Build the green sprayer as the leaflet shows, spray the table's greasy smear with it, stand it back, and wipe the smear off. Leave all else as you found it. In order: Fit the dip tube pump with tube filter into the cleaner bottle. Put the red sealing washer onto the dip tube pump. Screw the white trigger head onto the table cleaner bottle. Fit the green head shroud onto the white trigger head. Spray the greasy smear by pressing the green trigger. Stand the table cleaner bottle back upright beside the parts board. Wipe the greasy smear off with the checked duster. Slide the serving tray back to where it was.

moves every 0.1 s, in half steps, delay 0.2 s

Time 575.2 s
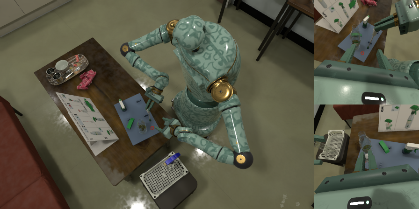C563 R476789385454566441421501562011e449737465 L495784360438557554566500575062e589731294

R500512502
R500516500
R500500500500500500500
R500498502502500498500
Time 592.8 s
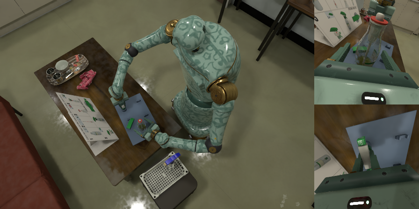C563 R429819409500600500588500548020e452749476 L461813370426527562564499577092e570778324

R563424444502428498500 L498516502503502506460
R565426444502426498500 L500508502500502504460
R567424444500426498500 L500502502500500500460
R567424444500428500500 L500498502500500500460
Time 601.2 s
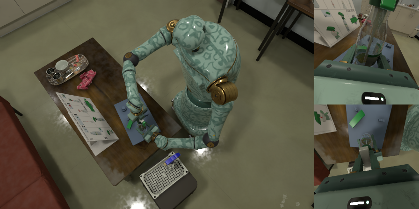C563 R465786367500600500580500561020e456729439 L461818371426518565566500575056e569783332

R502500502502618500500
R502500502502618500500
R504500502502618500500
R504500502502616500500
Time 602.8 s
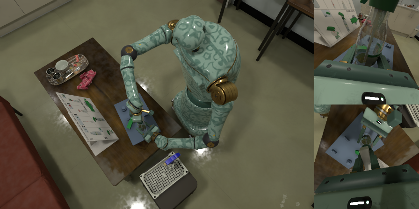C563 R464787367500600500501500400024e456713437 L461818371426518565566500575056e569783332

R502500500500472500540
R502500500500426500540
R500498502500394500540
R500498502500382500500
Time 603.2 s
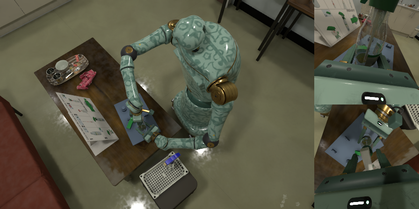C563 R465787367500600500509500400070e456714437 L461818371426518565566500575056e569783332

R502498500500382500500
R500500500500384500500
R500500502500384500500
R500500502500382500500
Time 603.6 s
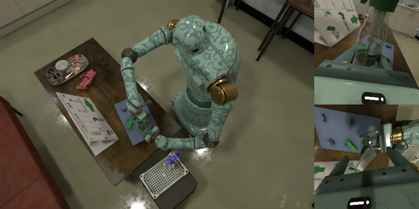C563 R465786367500600500581500442110e456721438 L461818371426518565566500575056e569783332

R502498500500384500500
R500498500498384500500
R500500500498382500500
R500500502500382502500
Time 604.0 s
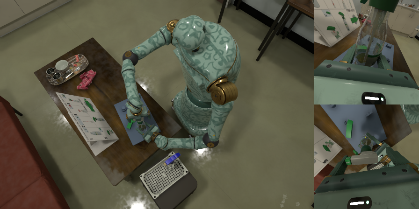C563 R465787367501600501596499527110e456727439 L461818371426518565566500575056e569783332

R502498500500384502460
R502498500500384500460
R500500502500410500460
R500500502500456500460
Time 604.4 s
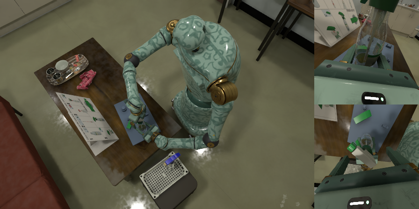C563 R465786367500600500539500592102e457732439 L461818371426518565566500575056e569783332

R502500500500516500460
R502498500500574500468
R500498502500608502500
R500498502500618502500
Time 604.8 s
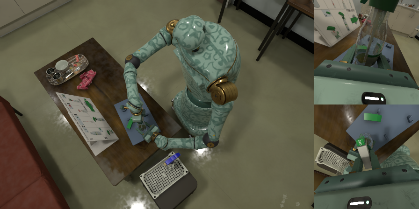C563 R465787367500600501506499600022e458734439 L461818371426519565566500575056e569783332

R500498502500618500500
R500498502500618500500
R502498502500618500500
R502498500502618500500
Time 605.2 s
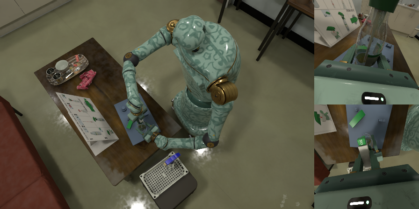C563 R465787367500600500579500561020e456729439 L461818371426519565566500575056e569783332

R502498500502618500500
R502498502502618500500
R502498502500618500500
R502498502500618500500
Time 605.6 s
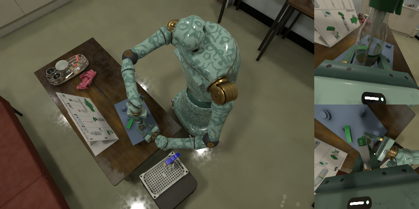C563 R464787367500600500597500476020e456723439 L461818371426518565566500575056e569783332

R504498502500618498500
R504498502500618498500
R504498502500592498521
R504498500502544498500
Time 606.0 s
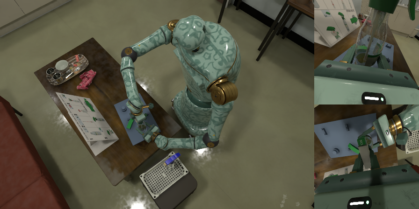C563 R464787367499600500542500409020e456717438 L461818371426518565566500575056e569783332

hold
R500498500500500500500
R500498502498472500540
R500498502500426500540
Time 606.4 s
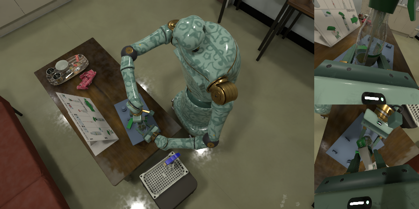C563 R465787367500600501501501400041e457714437 L461818371426518565566500575056e569783332

R500498500500394500540
R502500500500384500500
R502500502500382500500
R500500502500382500500
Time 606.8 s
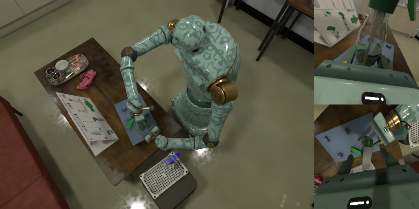C563 R465787367500600500547500412092e456718438 L461818371426518565566500575056e569783332

R500498500500382500500
R500498500500384500500
R502500500500384500500
R500500502500384500500
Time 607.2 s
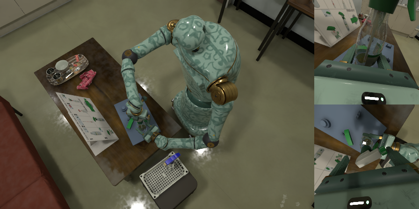C563 R465787367500600500598500483110e456724439 L461818371426518565566500575056e569783332

R500498502500382500500
R500500502500382502500
R502500500498382502460
R502498500500382500460
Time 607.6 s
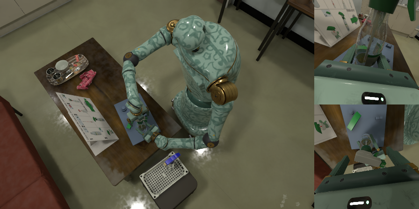C563 R464787367501600501575499566110e457730439 L461818371426518565566500575056e569783332

R500498500500410500460
R502500500500458500460
R502500502500490500460
R500498502500500500464
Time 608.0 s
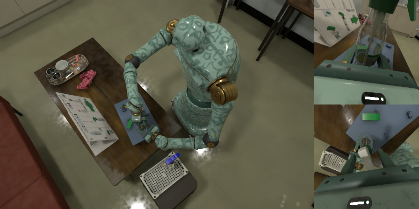C563 R465787367500600500503500600066e458735439 L461818371426518565566500575056e569783332

hold
hold
hold
R500498500500548500500
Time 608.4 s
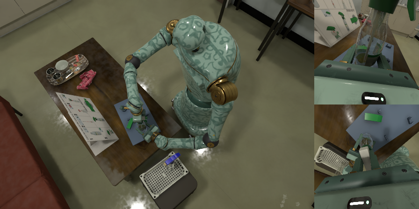C563 R465787367500600500498500600020e458735439 L461818371426518565566500575056e569783332

R502498500500594502500
R502498500500608502500
R500498502500608500500
R500498502500608500500
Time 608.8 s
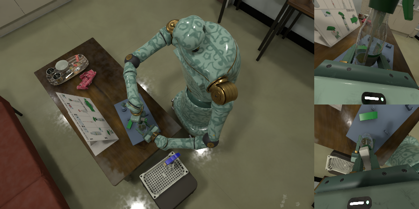C563 R465787367500600500533500594020e457733439 L461818371426518565566500575056e569783332

R500498502500610500500
R502498502502610500500
R502498500502608500500
R502498500502608500500
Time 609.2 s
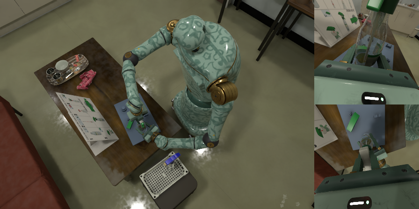C563 R465787367500600499592500540020e456728439 L461818371426518565566500575056e569783332

R502498502502610500500
R502498502502610500500
R502498502502606500500
R502498502502590500500
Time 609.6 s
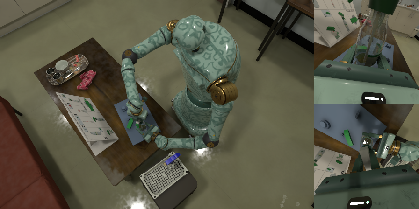C563 R464787367500600500591500459020e456723439 L461818371426518565566500575056e569783332

R502498502500570500500
R504498502500552500500
R504498502502540498500
R504498502502532498500
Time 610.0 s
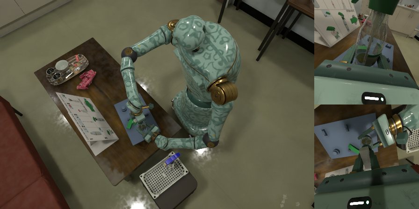C563 R464787367499600500545500411020e456718438 L461818371426518565566500575056e569783332

R502498502500532498500
R504498502500532498500
R504498500502532498500
R504498500502532498500
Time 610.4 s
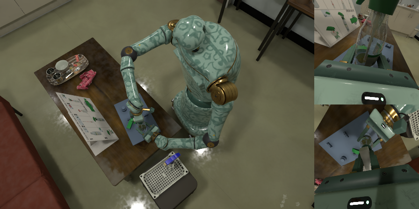C563 R464787367499600500519500402020e456716437 L461818371426518565566500575056e569783332

R504498502500534498500
R502498502500536498500
R502498502500534498500
R502498502500526498500
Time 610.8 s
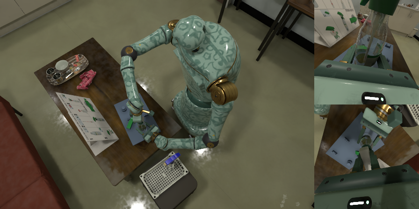C563 R464787367499600500496500400020e456714437 L461818371427518566567500574056e568783332

R500498500500490500500 L500498500500498500500
hold
hold
hold
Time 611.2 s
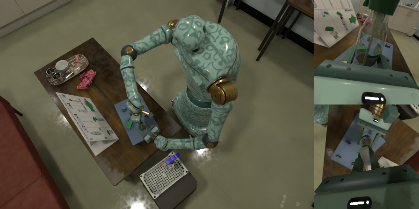C563 R464787367499600500486499401020e456713437 L461818371427519566567501574056e568782331

hold
R502498502500500500500
R502498502500502500527
R500498500500502500500
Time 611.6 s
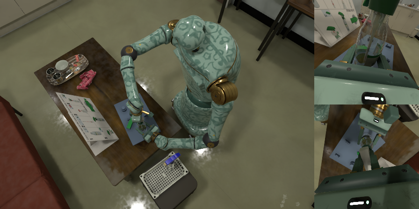C563 R464787367499600500488500401020e457713437 L461818371426518565566500575056e569783332

R500498500
hold
R502494502
R502474502
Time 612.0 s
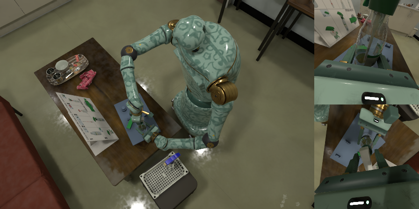C563 R464787367499600500486500401047e457713437 L461818371427519566567500574056e568783331

R500450502
R493438509
R484442523
R459466556
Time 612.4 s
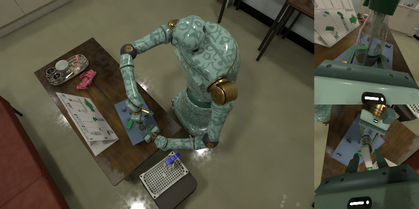C563 R464782367499600500486500401047e456710437 L461818371427518566567500574056e568783331

R437494584500496500496
R435514584498478504500
R446524565497456508500 L502496500
R465528537495438512500 L502484496500494500500
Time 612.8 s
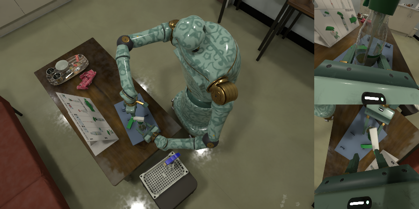C563 R456775378499600500488500401042e451705449 L461818371427518566567500574056e568783331

R481526516493428515500 L503476492500484500500
R492526503493424515500 L505478484500470502500
R496526496493424515500 L506484477500460502500
R495526494493424517500 L508488473500454500500
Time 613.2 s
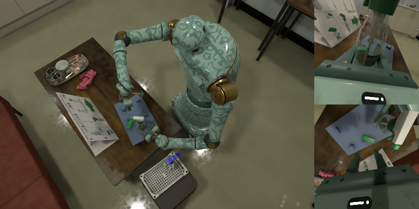C563 R447780388492599493531496405043e446712462 L461816370424519562563500578056e571782330

R495524494494424519500 L507492471500454500500
R495524494496424518500 L508492475500460502500
R497526494498426520500 L506494481500470502500
R497526494498426522500 L505498490500484500500
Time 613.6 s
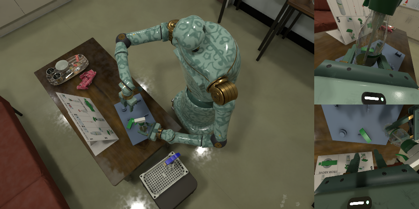C563 R446786386487598482578499438043e446721467 L462813365408519535535500594056e581783331

R497524494496426524500
R495524494498428526500
R495526494498428528500
R497524492499428530500e503518516
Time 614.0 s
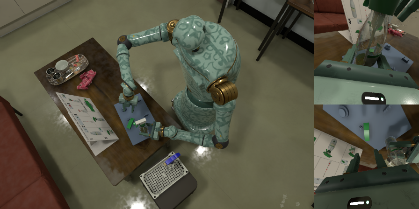C563 R445792385484595472599513490043e446728471 L463813362404519521522500598056e582782330

R497524494499430532500e503514514
R497524494501432534500
R495526494501432536500
R495524494501432538500
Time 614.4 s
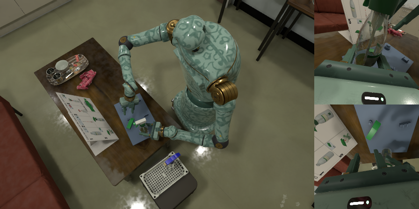C563 R444798383481591463584534541043e447733474 L463813362404519521522500598056e582782330

R497524494502432540500
R497524494502434542500
R495526494504436544500
R495526494506438544500
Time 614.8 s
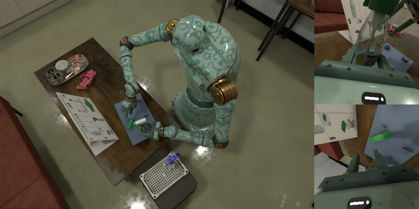C563 R443803382478585453540552575043e448736477 L463813362404519521522500598056e582782330

R497524494504438546500e500500498
R497522494504440548500
R497524494504442550500
R497524494505442552500
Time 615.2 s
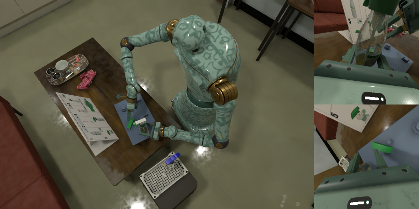C563 R442809380475579444482553583043e448737477 L463813362404519521522500598056e582782330

R497524494505442552500
R495526494504446550500
R495530494504448548500
R497532494504456540500
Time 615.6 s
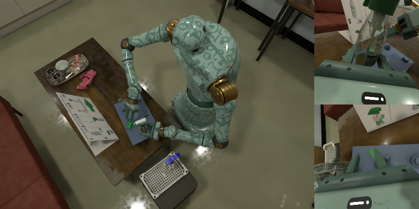C563 R442815379473571435431532564043e448739476 L463813362404519521522500598056e582782330

R500534496503466532500
R500536498502476522500
R500538500501486512500
R500522502
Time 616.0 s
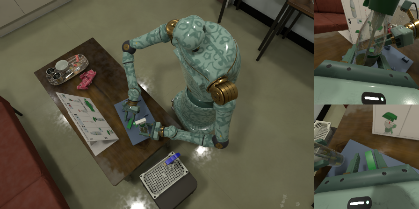C563 R441823377475565428407505537043e450743475 L463813362404519521522500598056e582782330

R500506502
hold
hold
hold
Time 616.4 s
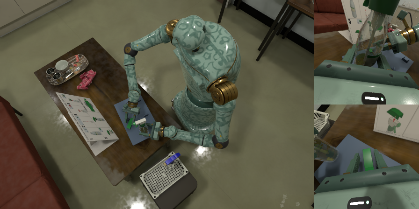C563 R441828378476564427405500531043e452748474 L463813362404519522522500598056e582782330

R502498500500500502500
R502506500
R504518498500502500500
R502528496
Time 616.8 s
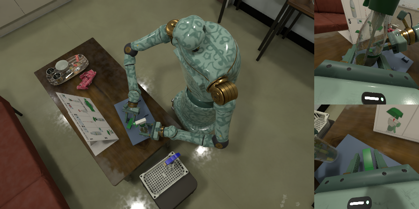C563 R441828377476564427405499531043e452748474 L463813362404519521522500598056e582782330

R500530498500502500500
R500520500
R502508502
R502500502500500500460
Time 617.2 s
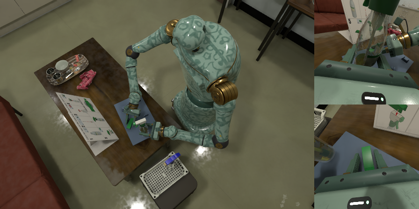C563 R441834377475564428405499532043e454752473 L463813362404519521522500598056e582782330

R502500502500500500460
R500498500500500500472
R500498500
hold
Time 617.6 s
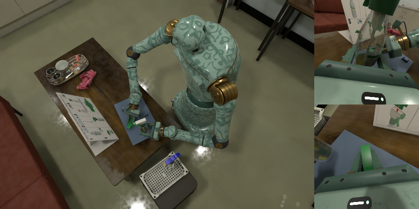C563 R441835377475564428405499532027e455753473 L463813362404519522522500598056e582782330

hold
R502484500
R502458500
R506432501494510499500
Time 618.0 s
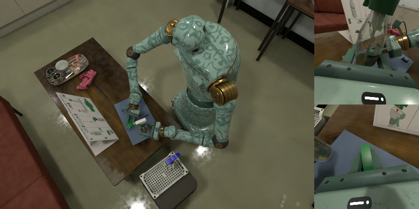C563 R441835377475564428405500532027e455753473 L463813362404519521522500598056e582782330

R520410502486528495500
R532398503484544495500
R538394503490556495500
R545394504495560494500
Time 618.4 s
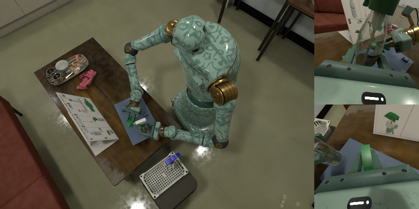C563 R443821377469561427409503541027e452748478 L463813362404519522522500598056e582782330

R547394506500558496500
R547394506502552498500
R549394504504548500500
R546398502508540501500e550552409
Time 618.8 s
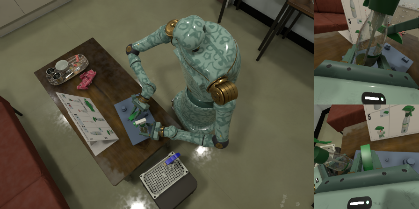C563 R452798378444560443434509574027e455753475 L463813362404519522522500598056e582782330

R544404502512532501500e574564407
R539422492510522501500e603576413
R534446477508512503500e609564420
R525472468506506503500e585536436
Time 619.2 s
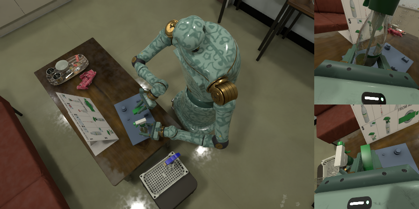C563 R462776379431563465458505591027e465764458 L463813362404519521522500598056e582782329

R519488464e548510454
R514496473
R509500487500500500500
hold
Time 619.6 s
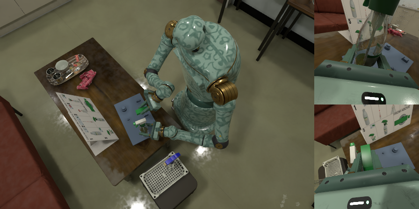C563 R468769373428564472463500593027e483773444 L463813362404519521522500598056e582782329

hold
R500498500
R497500492496500498500
R492504479489500493500
